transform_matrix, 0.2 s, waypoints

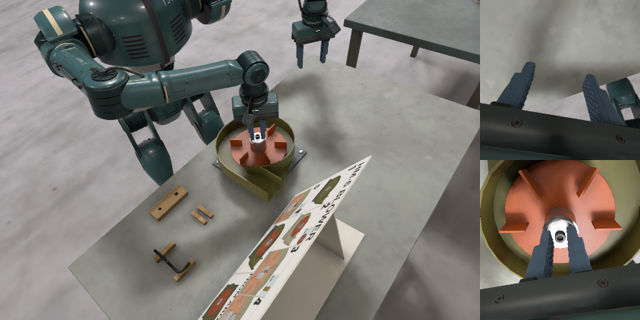R 444 88 106, 0 0 -100, -54 -84 0, 18. L 357 363 166, 1 0 -100, -38 -92 -1, 60. Base. Camera 950 -252 728, -57 31 -76, 58 81 -10
right matrix: 0.839 -0.545 -0.005 0.444 -0.545 -0.839 0.000 0.088 -0.004 0.002 -1.000 0.106; gripper: 0.018
left matrix: 0.923 -0.384 0.008 0.357 -0.384 -0.923 0.004 0.363 0.006 -0.007 -1.000 0.166; gripper: 0.060
base: 0.000 0.000 0.000

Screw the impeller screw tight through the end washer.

right matrix: 0.995 -0.099 -0.003 0.444 -0.099 -0.995 -0.002 0.089 -0.003 0.002 -1.000 0.106
left matrix: 0.923 -0.384 0.008 0.357 -0.384 -0.923 0.004 0.363 0.005 -0.007 -1.000 0.166
